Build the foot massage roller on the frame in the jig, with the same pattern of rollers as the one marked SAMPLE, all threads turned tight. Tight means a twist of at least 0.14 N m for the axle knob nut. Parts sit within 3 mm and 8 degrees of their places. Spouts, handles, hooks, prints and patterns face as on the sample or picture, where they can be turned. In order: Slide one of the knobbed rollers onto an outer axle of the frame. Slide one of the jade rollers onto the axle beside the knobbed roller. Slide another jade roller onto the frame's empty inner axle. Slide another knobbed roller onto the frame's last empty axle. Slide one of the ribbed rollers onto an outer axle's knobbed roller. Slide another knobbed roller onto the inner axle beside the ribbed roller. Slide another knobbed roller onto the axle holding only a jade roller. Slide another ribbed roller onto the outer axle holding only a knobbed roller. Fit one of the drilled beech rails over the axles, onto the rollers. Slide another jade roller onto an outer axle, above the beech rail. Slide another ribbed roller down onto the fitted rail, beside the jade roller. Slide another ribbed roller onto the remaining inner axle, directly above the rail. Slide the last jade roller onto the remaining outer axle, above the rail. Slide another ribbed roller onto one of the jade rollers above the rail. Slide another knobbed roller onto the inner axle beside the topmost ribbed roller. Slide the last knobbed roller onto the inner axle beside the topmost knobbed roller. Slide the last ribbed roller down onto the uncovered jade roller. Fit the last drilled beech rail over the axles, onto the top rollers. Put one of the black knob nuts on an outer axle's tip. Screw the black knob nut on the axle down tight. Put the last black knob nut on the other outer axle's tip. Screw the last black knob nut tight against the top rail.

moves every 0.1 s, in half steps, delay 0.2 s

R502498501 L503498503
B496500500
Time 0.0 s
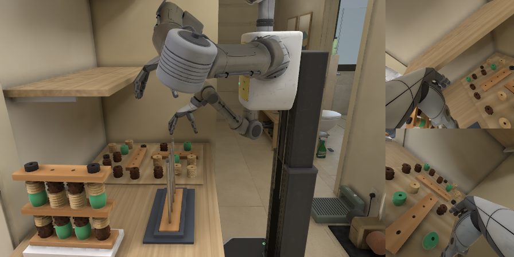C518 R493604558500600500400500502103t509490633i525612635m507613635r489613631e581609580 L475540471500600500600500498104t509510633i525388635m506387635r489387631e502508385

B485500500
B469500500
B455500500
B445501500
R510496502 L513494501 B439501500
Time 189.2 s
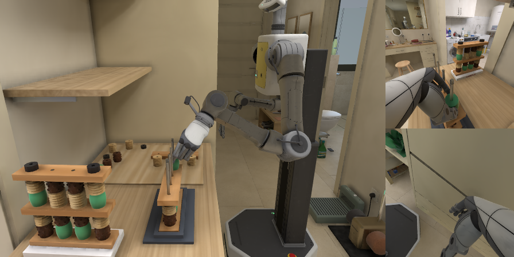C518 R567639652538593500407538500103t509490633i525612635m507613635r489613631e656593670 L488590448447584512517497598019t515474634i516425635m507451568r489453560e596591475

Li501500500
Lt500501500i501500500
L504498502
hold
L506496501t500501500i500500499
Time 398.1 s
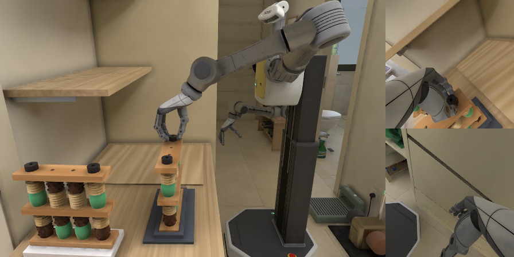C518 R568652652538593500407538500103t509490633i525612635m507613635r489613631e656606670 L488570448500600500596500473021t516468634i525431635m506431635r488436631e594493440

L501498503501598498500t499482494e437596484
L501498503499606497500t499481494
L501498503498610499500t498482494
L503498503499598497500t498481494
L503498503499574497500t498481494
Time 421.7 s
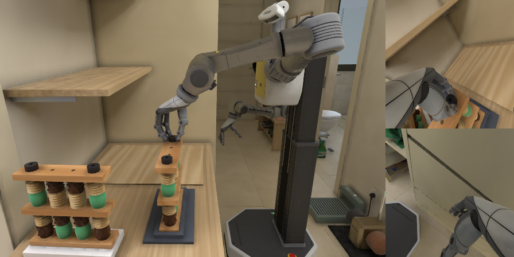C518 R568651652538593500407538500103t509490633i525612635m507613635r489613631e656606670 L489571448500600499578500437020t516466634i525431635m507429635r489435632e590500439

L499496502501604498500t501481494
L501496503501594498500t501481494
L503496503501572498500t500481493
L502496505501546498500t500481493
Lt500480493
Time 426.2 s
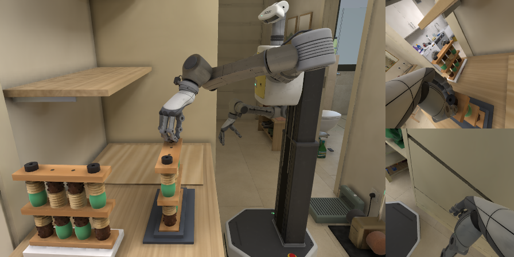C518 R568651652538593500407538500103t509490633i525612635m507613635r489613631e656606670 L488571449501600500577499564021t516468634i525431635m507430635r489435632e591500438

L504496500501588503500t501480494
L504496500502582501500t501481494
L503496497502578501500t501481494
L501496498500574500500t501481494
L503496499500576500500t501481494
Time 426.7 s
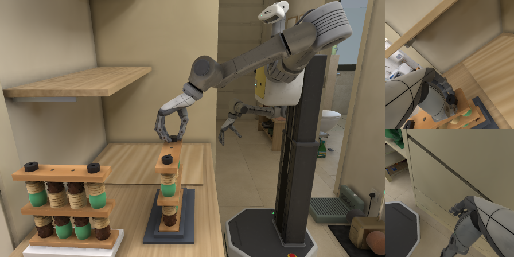C518 R567652652538593500407538500103t509490633i525612635m507613635r489613631e656606670 L488571448501600500600499491021t516467634i525431635m507429635r489436632e596490441

L503496499500584500500t501481494
L502496501502592501500t501481494
L502496501502598501500t501481494e435572488
L502496501501604498500t501481494
L501496503501606498500t501481494
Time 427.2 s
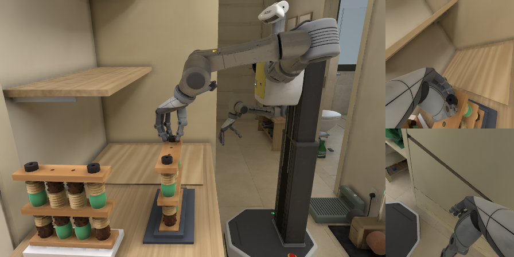C518 R568651652538593500407538500103t509490633i525612635m507613635r489613631e656606670 L488571448499600500567500425021t516467634i525431636m507429636r489436632e587503438

L501496503501596498500t501481494
L501496503501574498500t501481494
L503496503498548499500t501481494
L503496503498524499500t501481494
Lt501481494
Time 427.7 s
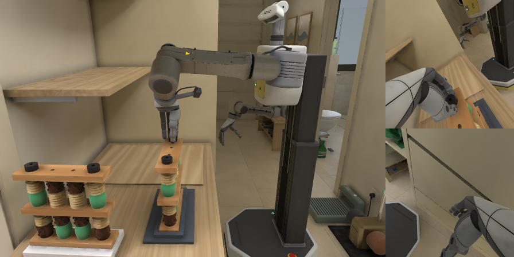C518 R567652652538593500407538500103t509490633i525612635m507613635r489613631e656605670 L488571448499600500501500400021t516467634i525431635m507429636r489436632e569518440

Lt500481494
Lt500481494i499513496
Lt500481494
Lt500481494
L503494503t500481494i498512496
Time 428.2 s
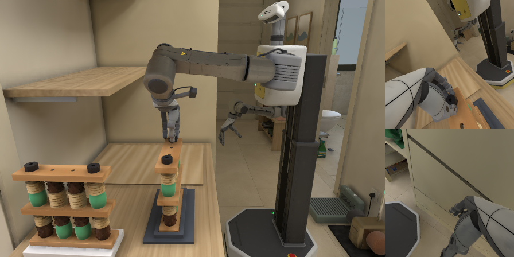C518 R568651652538593500407538500103t509490633i525612635m507613635r489613631e656605670 L488571448500600500497500400021t516467634i526431635m507430636r489436632e568519441

Lt500481494
Lt500481494
Lt500481494
Lt500481494
Lt500483495i498510497
L503494503500494500500t500493498i499504499m500503499
L503494503500486500500t500501500i501500500m500499500
L503494503500456500500i500499500r500499500
L503496503500422500500i500499500m500499500r500498500
L505496503499402502500t500500499i500499500m500499500r500498500
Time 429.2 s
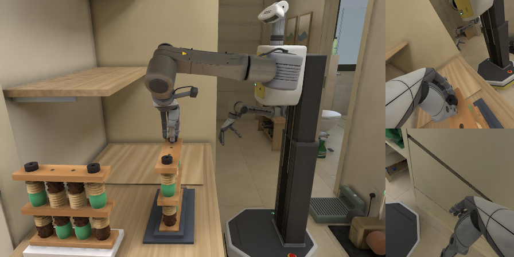C518 R567651652538593500407538500103t509490633i525612635m507613635r489613631e656605670 L488570448500600500504500400024t515470634i526431636m507429636r489436632e571517439

L505496503499398502500t500502500i500498500m500498500r500497500
L503498503499398502500t499504500i500496500m500496500r500496500
L501500503499400502500r500496500
L504500502501408503500i499498500m500499500r500495500
L503498503501418503500r500493500
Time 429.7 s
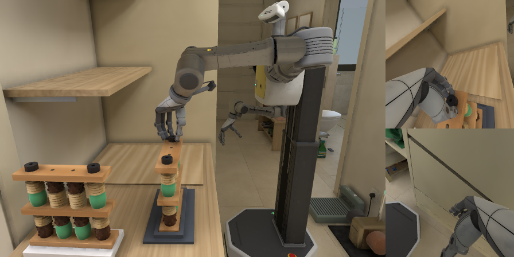C518 R568651652538593500407538500103t509490633i525612635m507613635r489613631e656606670 L488570448501600499578498438031t515473634i526426636m507425636r489431632e591498439

L503496503501424503500
L502498505499426502500r500497500
L501498507498426504500
L502498505498422504500
L501498503499412502500
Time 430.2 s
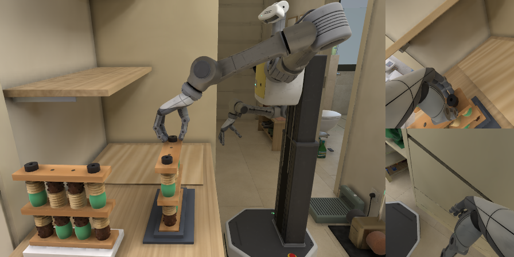C518 R568651652538593500407538500103t509490633i525612635m507613635r489613631e656606670 L488570448502600500600498504033t515474634i525425636m507425636r489424632e596490441

L499498502499402502500
L499498502499396502500e446590479
L501500503500396500500
L500498504498398499500
L502498505499404497500
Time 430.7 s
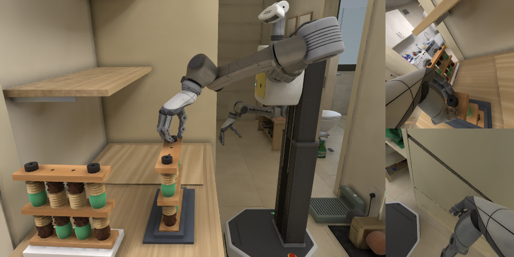C518 R568651652538593500407538500103t509490633i525612635m507613635r489613631e656606670 L488570448499600501564500577033t515474634i525425636m507425636r489424632e587506438

L502498505499424497500
L503500503499450497500
L505500503499474497500
hold
L503498503
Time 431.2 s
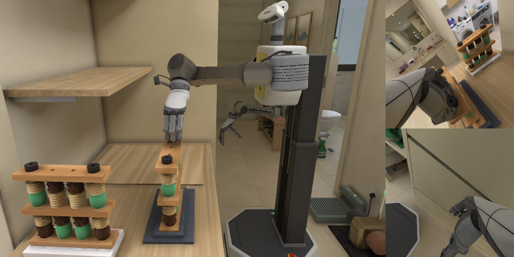C518 R567652652538593500407538500103t509490633i525612635m507613635r489613631e656606670 L488570449499600500504500600033t515474634i525425636m507425636r489424632e572521439

hold
L501498503498504499500t500498500i500504499m500503499r500504500
L503498503498508499500t501494500i500507499m500507499r500507500
L505498504500524500500t501491500i500510500m500510500r500510500
L505498503502556501500t502490500i500510500m500510500r500506499e556448488
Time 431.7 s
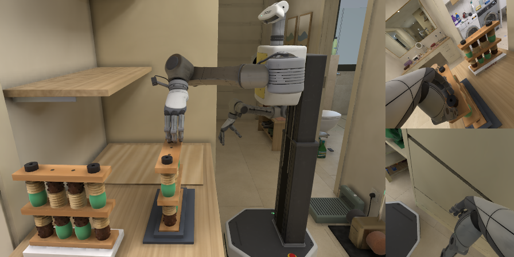C518 R568652652538593500407538500103t509490633i525612635m507613635r489613631e656606670 L488570449500600499504501600029t515473634i525428635m507427635r489426632e571521439

L505498503502586501500t500497499i499502499m500500499
L505498503500600500500t501488496i498504497m500501498
L505498504500606500500t502480493i498509496m499503497
L503496503502604501500t501481494i499512496m499505498
L503496503502602501500t501482494i499515496m500507498r500502500
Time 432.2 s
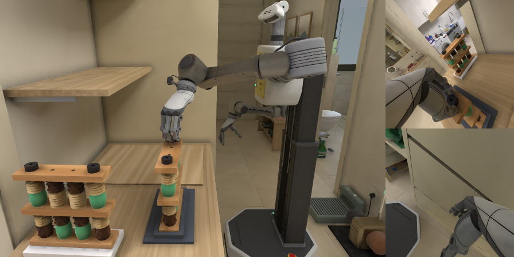C518 R568651652538593500407538500103t509490633i525612635m507613635r489613631e656606670 L488571449501600499561500579022t516468634i525429635m507431635r489434631e589503438

L503496503502594501500t501482495
L503496503502586501500t501482495
L503496503502580501500t501482495
L503496503502576501500t501482494
L503496503502576501500t501482494
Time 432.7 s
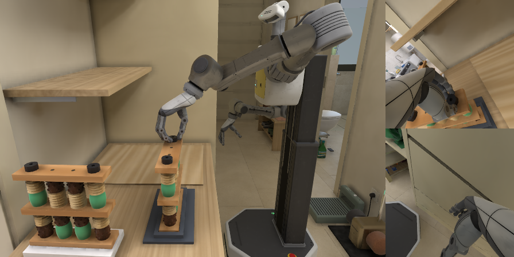C518 R567651652538593500407538500103t509490633i525612635m507613635r489613631e656606670 L488571448501600499600499507020t516467634i525430636m507431635r489436631e596490441

L505496504500578500500t501481494m500506498
L505496504500584500500t501481494
L502496505500590500500t501481494
L502496505503598499500t501481494
L503496503501602498500t501481494e418586495
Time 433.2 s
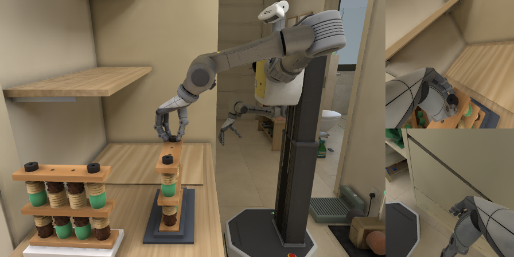C518 R568651652538593500407538500103t509490633i525612635m507613635r489613631e656605670 L489570448500600499581500441020t516467634i525430636m507431635r489436631e590500439

L503498503500604500500t501480494i498513496
L502496505498590499500t501481494
L503496503499568497500t501481494
L503496503499542497500t501480494m500505498
Lt501480493
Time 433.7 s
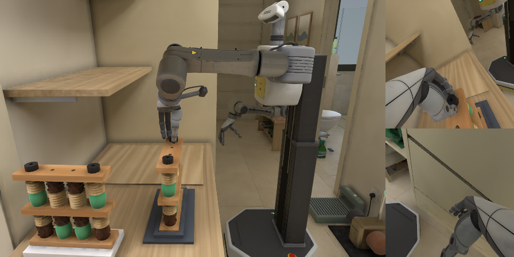C518 R567651652538593500407538500103t509490633i525612635m507613635r489613631e656605670 L488570448499600501510501401020t515468634i525431636m507432635r489436631e571518440

L505496503496504498500t501480493
Lt501480493
Lt501480494
Lt501480494
L504496502500496500500t500490497i499506498m500502499
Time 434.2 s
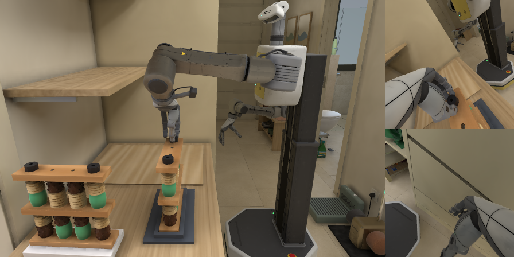C518 R568651652538593500407538500103t509490633i525612635m507613635r489613631e656605670 L488570448500600500497500400020t515468634i525431636m507432635r489436631e568519440

L504496502500490500500t500500499i500500501m500500501
L504496502497466501500t500501500i500499500m500499500r500499500
L504496502497430501500
L505498503498406499500t500499500i500499499m500499499r500498500
L506496501500396500500t500499500i500498500m500499500r500498500
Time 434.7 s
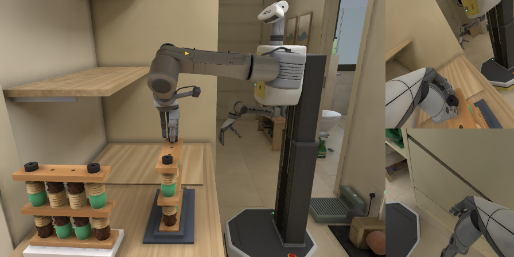C518 R567652652538593500407538500103t509490633i525612635m507613635r489613631e656605670 L488570449500600500521500402025t515472634i525430636m507430635r489435631e575516439

L504498500499396502500t500503500i500495500m500496500r500495500
L503498499499396502500m500496499r500492500
L502500501499404502500m500496499r500492500
L503498503499414502500m500499500
L502498505498422504500
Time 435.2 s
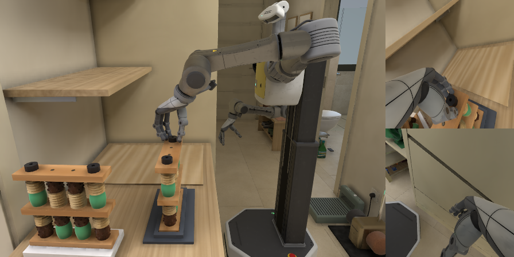C518 R568652652538593500407538500103t509490633i525612635m507613635r489613631e656606670 L489571448502600500589498454032t515474634i525425635m507424635r489427631e593496439

L502496505498426504500
L501496507500426504500
L501496507500424504500
L501498507499414502500
L500498504499404502500
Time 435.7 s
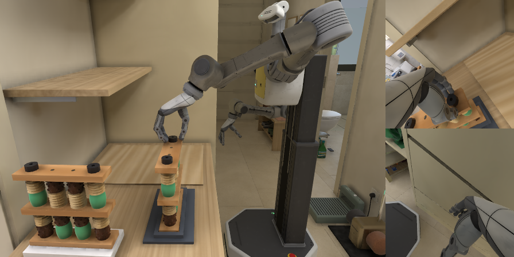C518 R568651652538593500407538500103t509490633i525612635m507613635r489613631e656606670 L489570448501600500598499521033t515474634i525425635m507425635r489425631e596490441

L499498502499398502500e453584478
L499498502499398502500
L500498504498398499500
L502498505499400497500
L501498507499418497500
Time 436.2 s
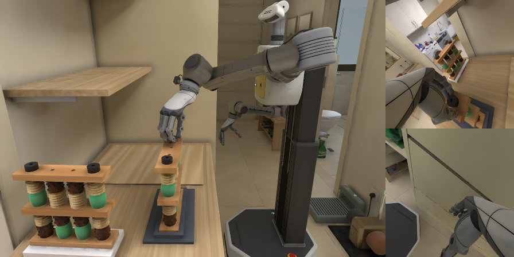C518 R568651652538593500407538500103t509490633i525612635m507613635r489613631e656605670 L488570448499600501546500589033t515474634i525425635m507425635r489425631e584510437

L502498505499442497500e441538513
L505498504499470497500
hold
hold
L502498501498500499500
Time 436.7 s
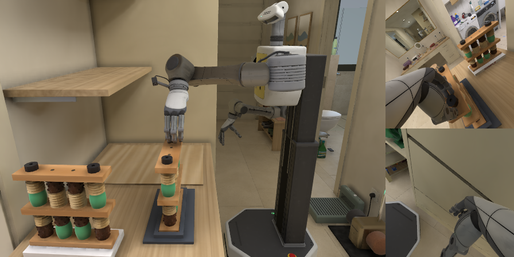C518 R568651652538593500407538500103t509490633i525612635m507613635r489613631e656606670 L488570449500600500503500600033t515474634i525425635m507425635r489425631e571520439

hold
L501498503500500500500
Lt500498500i500502500m500501500
L503496503500506500500t501495500i500505500m500505500r500504500
L501496503500516500500t501492500i500508500m500508500r500507500
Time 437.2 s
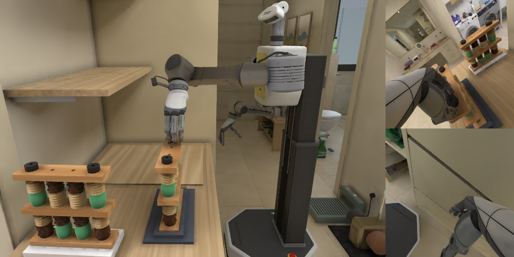C518 R567652652538593500407538500103t509490633i525612635m507613635r489613631e656606670 L488570449500600500503500600032t515474634i525425635m507425635r489425631e571520439

L502498501500548500500t502490500i500510500m500510500r500510500
L502498501500580500500t500498500i500502500m500501500
L505498503500598500500t501492497i499504498m500500499r500503500
L505500504502604501500t502483495i498508497m499502498
L503498503502604501500t502479493i498512496m499505498
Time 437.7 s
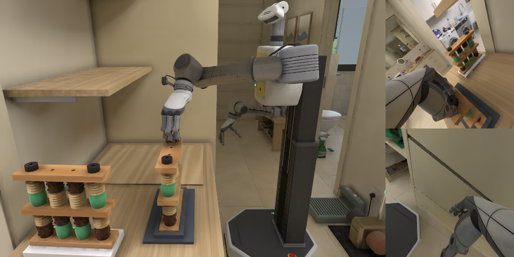C518 R568651652538593500407538500103t509490633i525612635m507613635r489613631e656606670 L488570448501600499549500587023t515469634i525430636m507431635r489435631e584510437

L503498503502604501500t502480494
L503496503501596503500t502480494i499515496m500506498r500502500
L504496502501588503500t501480494
L504498502502582501500t501480493i498515495
L502498501502576501500t501480493
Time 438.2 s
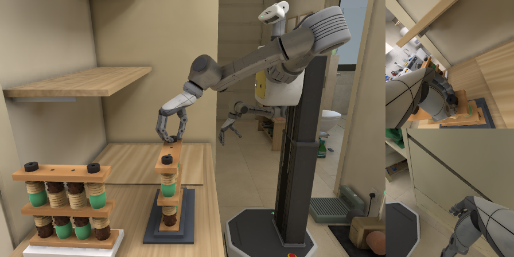C518 R568651652538593500407538500103t509490633i525612635m507613635r489613631e656606670 L488571448501600499598500518020t516467634i526430636m506431635r489436631e596491441

L502498501502574501500t501481493
L504498502500576500500t501480493
L504498502498582499500t501480493
L503496503501588498500t501481494
L503496503501596498500t501481494e438572487
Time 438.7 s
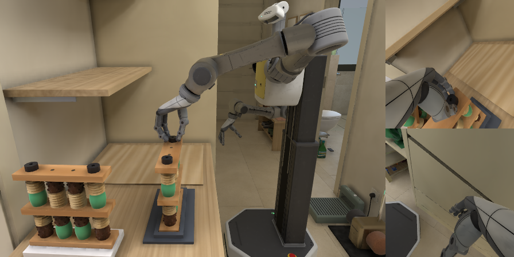C518 R568651652538593500407538500103t509490633i525612635m507613635r489613631e656606670 L488571448500600499588500452020t516467634i525430636m506431635r489437631e593496440

L503496503501602498500t501480494
L503496503499604497500t501480493
L503498503499596497500t501480493
L504496502499576497500t500480493
L504496502498552499500t500480494
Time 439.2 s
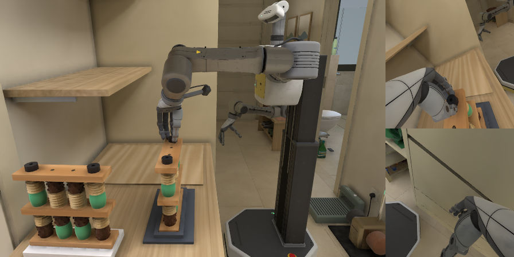C518 R567651652538593500407538500103t509490633i525612635m507613635r489613631e656605670 L488571448499600501521501402020t516467634i525430636m506431635r489437631e574515439

L505496503498526499500t500480494e472510509
Lt500480494
Lt500479493
Lt500479493
L504496502498498499500t500486496i499509497m500503499
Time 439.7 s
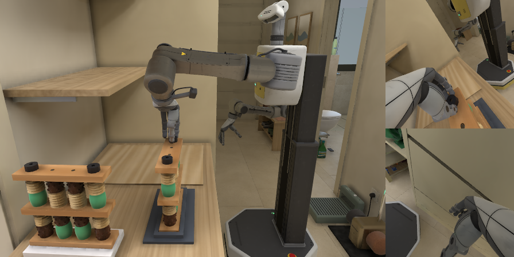C518 R568651652538593500407538500103t509490633i525612635m507613635r489613631e657605670 L488571448499600501497501400020t516468634i525430636m506432635r489437631e568519440

L504496502498492499500t500497500i500502500m500501500
L504496502498476499500t500501500i500499500m500499500
L505496503500442500500r500499500
L505498503500412500500t500500499i500499500m500499500r500498500
L505496503500398500500t500500499i500499500m500499500r500498500
L503496503499398502500t500503500i500496500m500497500r500496500
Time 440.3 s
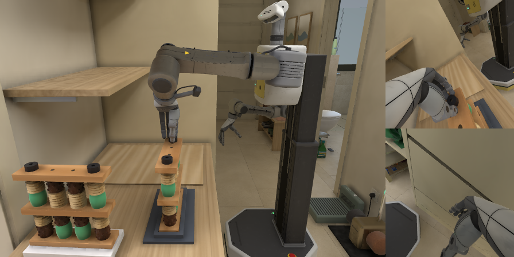C518 R567652652538593500407538500103t509490633i525612635m507613635r489613631e656605670 L488571448501600500525499403025t515470634i525429636m506430635r489436631e578513438

L501498503501398503500t499504500m500496499r500493500
L502500501501402503500r500491500
L504498502498412504500m500499500
L503496503498422504500r500496500
L503496508500426504500
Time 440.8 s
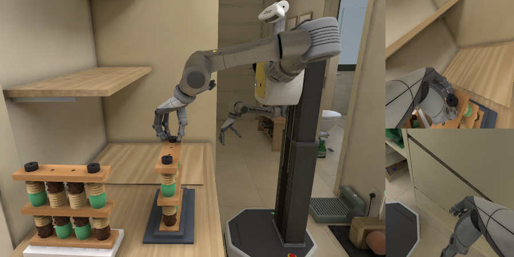C518 R568652652538593500407538500103t509490633i525612635m507613635r489613631e656605670 L488571448502600500590498457033t515474634i525425636m506424635r489427631e594494440

L501498507501426503500
L501498507501424503500
L500498504499418502500
L500498504499406502500
L499498502499398502500
